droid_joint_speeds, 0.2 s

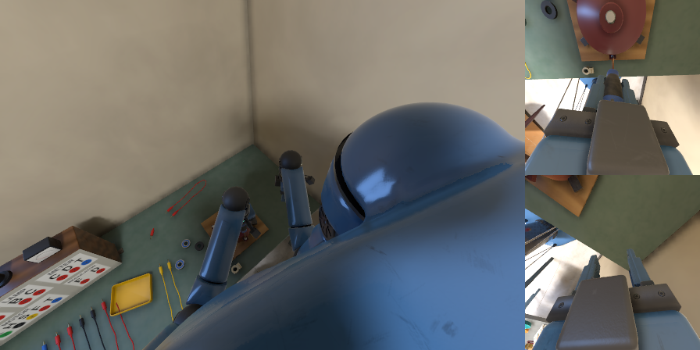R joints 31 -4 117 0 -113 -80, 352 -380 201, 0 0 -100, 75 -66 0, 52. L joints -55 16 95 0 -111 44, 338 -149 221, 0 -1 -100, -19 -98 0, 30. Torso joints 817. Base. Camera 86 -45 951, 44 -35 -83, -62 -78 0

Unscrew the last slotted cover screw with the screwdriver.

[0.00, 0.00, 0.00, 0.00, 0.00, 0.00, 0.45, 0.00, 0.00, -0.02, -0.03, 0.01, -2.25, 0.79, 0.000, 0.000, 0.000, 0.00]
